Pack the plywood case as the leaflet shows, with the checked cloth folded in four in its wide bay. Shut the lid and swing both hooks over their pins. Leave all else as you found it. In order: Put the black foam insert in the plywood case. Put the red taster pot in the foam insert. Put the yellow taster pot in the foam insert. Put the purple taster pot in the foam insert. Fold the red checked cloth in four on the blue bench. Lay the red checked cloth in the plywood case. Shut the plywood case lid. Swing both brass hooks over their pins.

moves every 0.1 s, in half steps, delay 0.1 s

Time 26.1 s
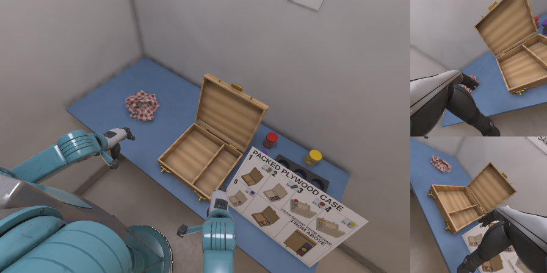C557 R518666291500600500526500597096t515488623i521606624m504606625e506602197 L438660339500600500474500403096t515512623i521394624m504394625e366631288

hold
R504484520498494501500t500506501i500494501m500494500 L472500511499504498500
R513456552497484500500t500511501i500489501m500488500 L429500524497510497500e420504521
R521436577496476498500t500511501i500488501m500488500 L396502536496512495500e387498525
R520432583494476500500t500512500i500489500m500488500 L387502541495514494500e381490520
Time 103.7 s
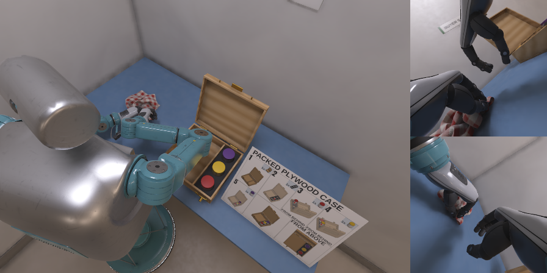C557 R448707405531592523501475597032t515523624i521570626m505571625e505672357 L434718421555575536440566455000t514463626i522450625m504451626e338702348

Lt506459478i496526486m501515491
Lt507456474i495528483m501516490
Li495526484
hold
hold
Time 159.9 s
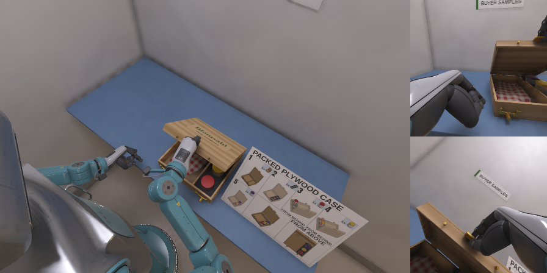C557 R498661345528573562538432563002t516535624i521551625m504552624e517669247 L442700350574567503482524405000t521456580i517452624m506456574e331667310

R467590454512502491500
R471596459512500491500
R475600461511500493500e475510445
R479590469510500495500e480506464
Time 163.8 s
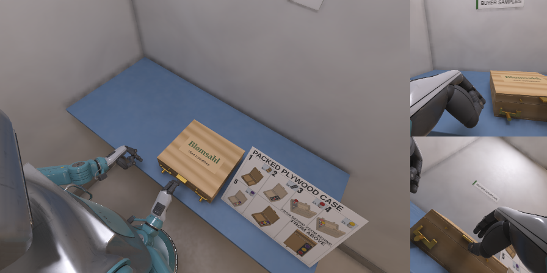C557 R480699321537555575530417547023t515528624i521566626m504565625e501676218 L442700350574567503482524405000t521456580i517452624m506456574e331667310

R552520473501506536500e537478474 L515520498
R557520469502506539500 L517522496
R556518471500506538500 L515522498
R554520470500506538500 L514522497e517510499
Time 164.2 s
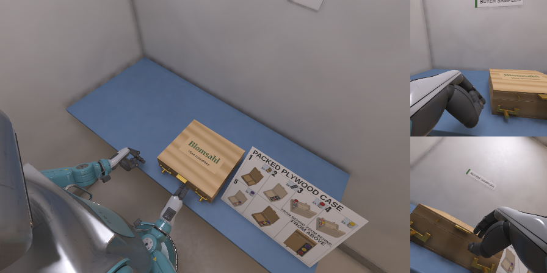C557 R489703316526562574549426545023t515528624i521566626m504565625e507672213 L445703349574567503482524405000t521456580i517452624m506456574e334669308

R555522468500506538500 L514520497e516510501
R557522469500506538500 L517520496
R557522469500508538500 L517522496
R556520471500508538500 L515522498
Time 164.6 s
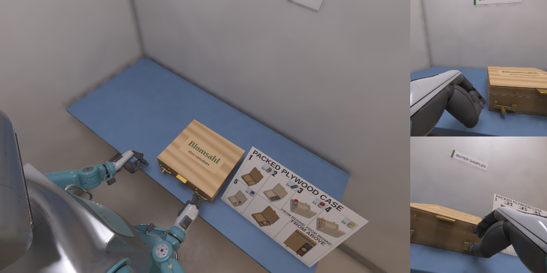C557 R500708309511568573570443543023t515528624i521566626m504565625e515665207 L448708348574567503482524405000t521456580i517452624m506456574e338672307

R554520470500506538500 L515520498
R555522468501506536500 L514520497
R542518477499506528500 L509518496
R521508489 L506508499
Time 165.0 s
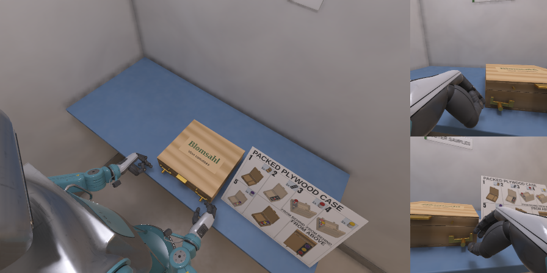C557 R511712303495568573585464539023t515528624i521566626m504565625e522656202 L451712348574567503482524405000t521456580i517452624m506456574e342674305

hold
hold
hold
hold
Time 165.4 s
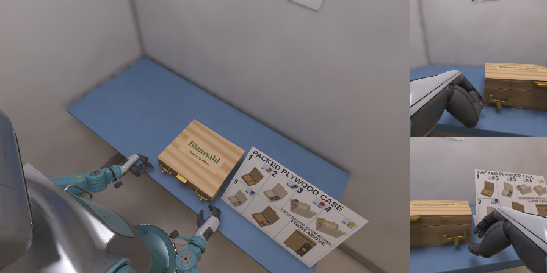C557 R514713302492568573587469538023t515528624i521566626m504565625e524654201 L452713348574567503482524405000t521456580i517452624m506456574e343675304

hold
R499500502
hold
R499500502
hold
R500500500502500501500
Ri501501500
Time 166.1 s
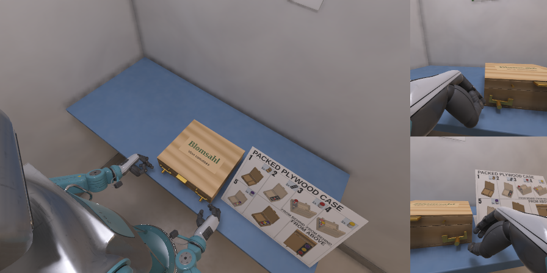C557 R514713302493568573587469538023t515528624i521566626m504565625e524655201 L452713348574567503482524405000t521456580i517452624m506456574e343675304

Rt518508499i501510501m500507502
Rt540525491i503541496m500523505
Rt548543475i504559486m500555499
Rt532555461i504558475m500575478
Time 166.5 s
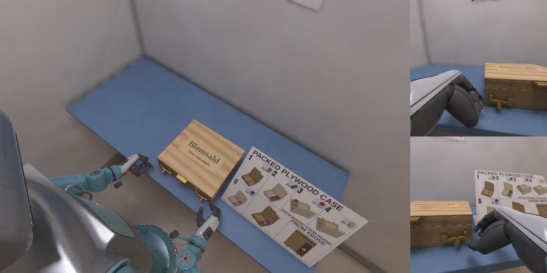C557 R514713302492568573587469538027t535536624i522581627m504574628e523655201 L452713348574567503482524405000t521456580i517452624m506456574e343675304

Rt503553458
Rt488536471i501515487
Rt493514487i500504497
Rt498499501i496488511m500492507
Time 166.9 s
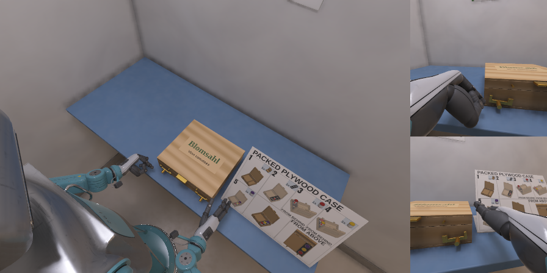C557 R514713302492568573587469538029t563599577i526638603m504648608e523655201 L452713348574567503482524405000t521456580i517452624m506456574e343675304

Rt496485510i491457525m500451520
Rt487472514i492428524m501409500
Rt476461507i495430511m502411461
Rt468457497i500451499m502448452
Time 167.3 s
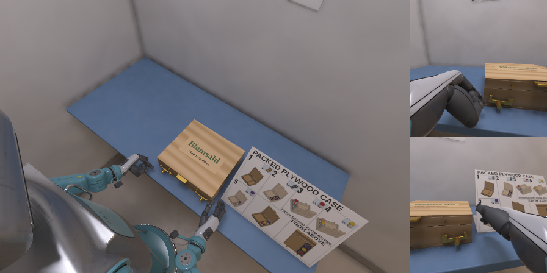C557 R514713302492568573587469538000t554588586i518598626m504595626e523655201 L452713348574567503482524405000t521456580i517452624m506456574e343675304

Rt476470494
Rt487485495i500492498m501498492
Rt495496497i500497499m500500495
R501504503t498498499i500497499m500500496 L503504499
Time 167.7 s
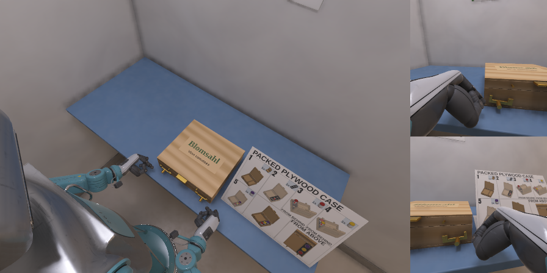C557 R514713302492568573587469538000t524547583i517551626m506543578e523655201 L452713348574567503482524405000t521456580i517452624m506456574e343675304

R499516513t498498499e498512515 L511516502
R497528524t498498498 L521528504
R498534527i500499500 L527534505
R498532527 L527534502
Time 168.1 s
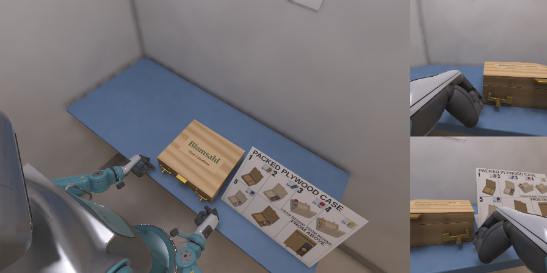C557 R513716304492568573587469538000t522545581i517549625m506543575e522657204 L454716348574567503482524405000t521456580i517452624m506456574e346676303

R492524524498498499500 L524526499
R486516522 L523518493
R484508518 L521508489
R484502514 L516500489
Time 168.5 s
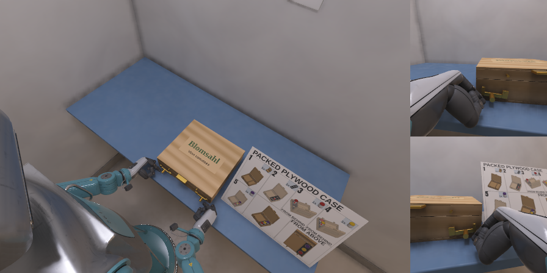C557 R512722310492568573587469539000t521544580i517547624m506543575e519662208 L459722348574567503482524405000t521456580i517452624m506456574e353679300

R489492507 L511492493
R493484503 L508484495498500499500e497498512
R496480502 L502480497
R496478502 L502478497
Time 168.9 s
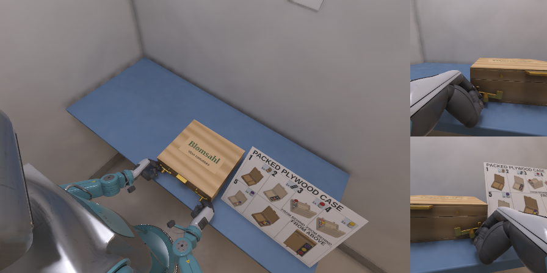C557 R510721311492568573587469539000t521544580i517548625m506543575e518663209 L462721346574567503483524404000t521456580i517452625m506456574e354679300

R495476504 L504478498500500500500
R495478504 L505478496
R494478506 L506478494
R492480505 L509478494
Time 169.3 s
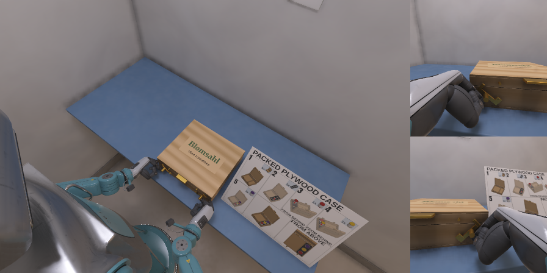C557 R509716312492568573587469539000t521544580i517548625m506543575e519662208 L462716346574567503483524404000t521456580i517452625m506456574e353679302

R491480506 L511480493
R490482508 L514480492
R486484510e502502508 L514484492
R488486509e502504508 L514486492
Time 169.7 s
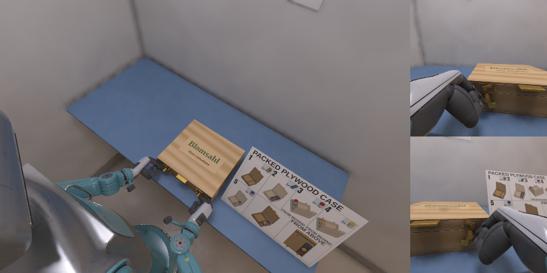C557 R507712313492568573587469539000t521544580i517547624m506543575e519662208 L464712344574567503483524404000t521456580i517452625m506457574e354679302

R491492506e501502506
L503496499i500501500
hold
Li500502499
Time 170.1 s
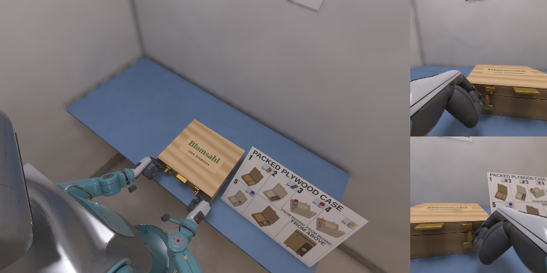C557 R506710314492568573587469539000t521544580i517548625m506543575e520663210 L466710343574567503483524404000t521456580i517451625m506457574e355679302

R499496497 L498496499m500500501
R507488481502500501500 L481488500
R514480462 L461480502i500499500e458486514
R521472447 L446472504i500499500
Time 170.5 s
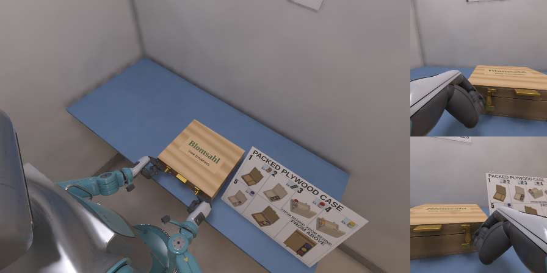C557 R507709312492568573587469539000t521544580i517547624m506543575e520661208 L463709344575567503483524404000t521456580i518454624m506457575e353679303

R521464443 L440464505m500500499
R522456438 L434456504
R521450435 L431448502
R521446435 L432446500
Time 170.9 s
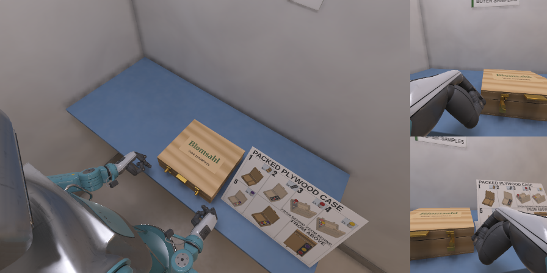C557 R511700299492568573587469539000t521544580i517547624m506543575e527650199 L450700344574567503483524404000t521456580i518455624m506457574e340673306

R520450442 L439450500
R510470464 L463470499e462470512
hold
hold
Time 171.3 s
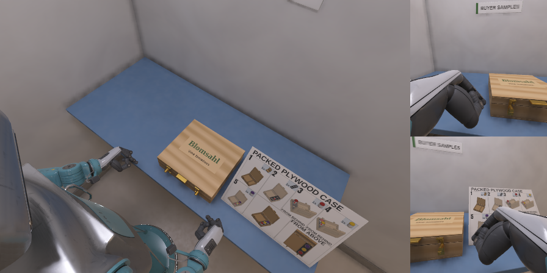C557 R514692289492568573587469539000t521544580i517547624m506543575e533634193 L440692344574567503483524404000t521456580i518455624m506457574e328665308

hold
hold
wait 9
L499500502
hold
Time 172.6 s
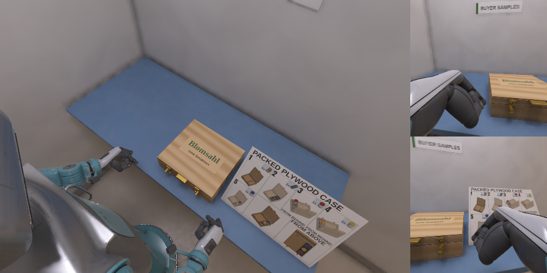C557 R514692290492568573587469538000t521544580i517547624m506543575e533634193 L440692344574567503483524404000t521456580i518455624m506457574e328665308

done
